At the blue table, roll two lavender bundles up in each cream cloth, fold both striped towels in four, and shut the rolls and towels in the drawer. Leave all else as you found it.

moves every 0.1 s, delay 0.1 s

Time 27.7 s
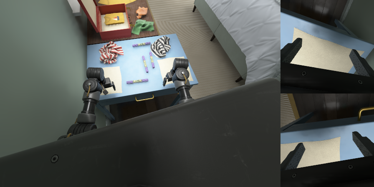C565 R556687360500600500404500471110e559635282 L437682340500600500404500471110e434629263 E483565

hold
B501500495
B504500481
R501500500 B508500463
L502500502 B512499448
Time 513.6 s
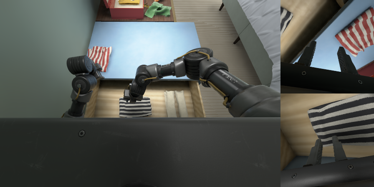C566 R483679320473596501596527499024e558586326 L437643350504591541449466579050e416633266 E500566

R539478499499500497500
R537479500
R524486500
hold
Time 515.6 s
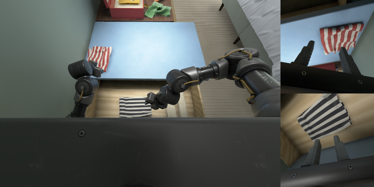C566 R511665308465593514588537470030e592585322 L431645360498580560408475531061e418635262 E500566

R512495490501508504500e519503490 L495502507501486491500
R512495490501508503500 L495502507499485490500
R512495491501508503500 L494502506499485490503
R512496490500508503500 L494502506500486490500
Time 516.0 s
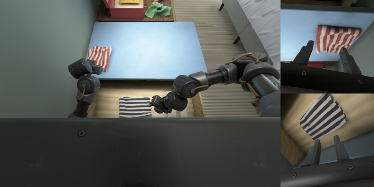C566 R516663303463591520581542460030e601587316 L429645363496579561401489508064e421635265 E500566

R513495489500508504503 L495502506499486490500
R513495490501508504500 L497502506499485491500
R513495490501508503500 L495502506499485491500
R511495490501508503500 L494503506500486490500
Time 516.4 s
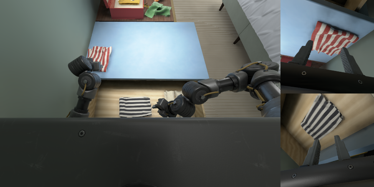C566 R521661300461589524575546452033e608590311 L427646365494580559401500490064e421634268 E500566

R511494490501508504500 L494502506500485490504
R512495489501508504500 L496502506499485491500
R512495490501508503500 L496501505499486492500
R508496494501505502500 L497501503500491494500
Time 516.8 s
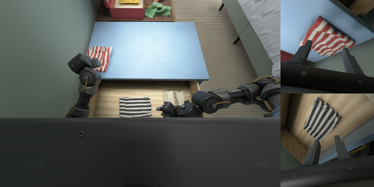C566 R526659295460587529567550445033e619594298 L425647368493582557406514469068e423633272 E500566

hold
L500501500
hold
hold
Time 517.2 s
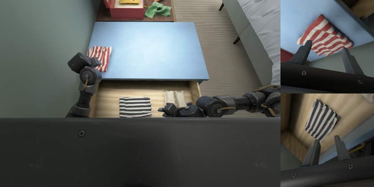C566 R527658294459586531564551443033e624597290 L424647368493582557408517464068e424632273 E500566

hold
hold
L498501502500494496500
L496502505500488492503
L495502506499485491500
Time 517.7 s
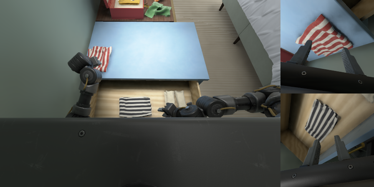C566 R527658294459586531564551443033e624597290 L424648369493582557411520460068e424632273 E500566

L496502506499485491500
L495505507497485491500
L496508507494486491500
L496509507492487493500
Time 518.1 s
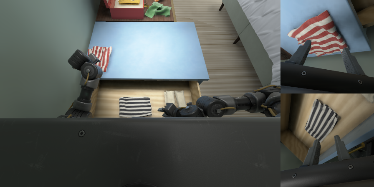C566 R527658294459586531564551443033e624597290 L422650372492586551426530439071e424630280 E500566

L495509506492486493500
L495508506492486493500
L496506505492486493500
R500500500 L496505505492485494500
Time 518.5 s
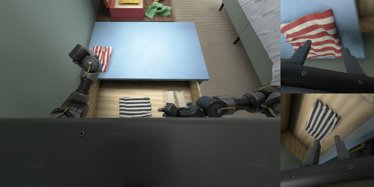C566 R527658294459586531564551443033e624597289 L420653374492591541441529424071e421626287 E500566

L496505504492485495500e495490515
L497504504492485495500e497490515
L497504503492485495500e498489517
L497502503492485495500e498487519
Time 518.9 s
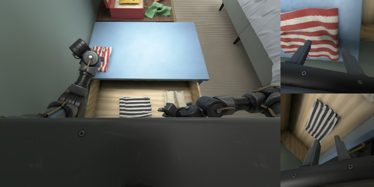C566 R527658295459586531564551443033e624597289 L419655376491596528461523411071e419622294 E500566

L497502503492485496500
L497500502492485496500e499489515
L497500501492485497500
L497499501492485497500
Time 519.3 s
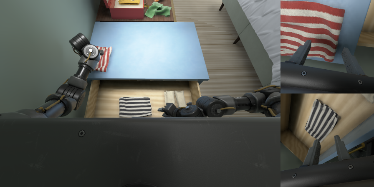C566 R527658295459586531564551443033e624597289 L418656377492599514485512402071e418615302 E500566

L498498501493486498500
L499498500495491499500
hold
hold
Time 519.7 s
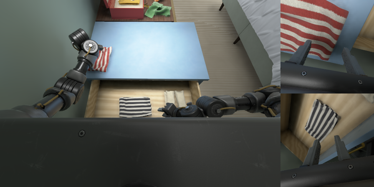C566 R527658294459586531564551443033e624597289 L417655377493600505499505400071e418611306 E500566

hold
hold
hold
L500501501499500499500e502502498
L501501501498500499500e503504497
